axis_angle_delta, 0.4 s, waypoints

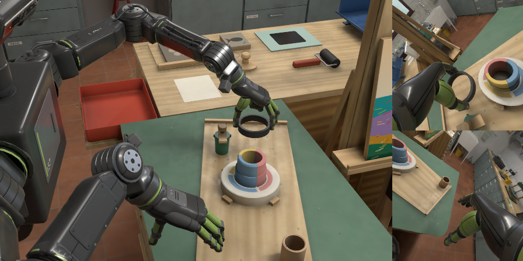R 380 -240 212, 0 0 -100, 100 0 0, 96, tips 15 -12 123, 21 106 124, 4 106 125, -13 107 122, -28 104 102. L 595 220 141, 0 1 -100, -99 12 0, 82, tips 15 1 125, 24 -96 125, 6 -96 125, -10 -42 56, -22 -42 51. Base. Camera 362 -829 884, 6 81 -58, 100 -7 0

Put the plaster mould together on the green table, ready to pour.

right position: 0.0 0.0 0.0; rotation: 0.12 -0.94 -0.33 0.1
left position: -1.6 -8.9 1.0; rotation: -0.41 0.57 0.71 0.6; gripper: 6.7; thumb: 0.1 -1.8 0.1; index: -0.1 1.0 0.1; middle: 0.0 0.9 0.0; ring: 0.0 0.0 0.1; little: 0.0 0.0 0.0
base: 0.0 0.0 0.0
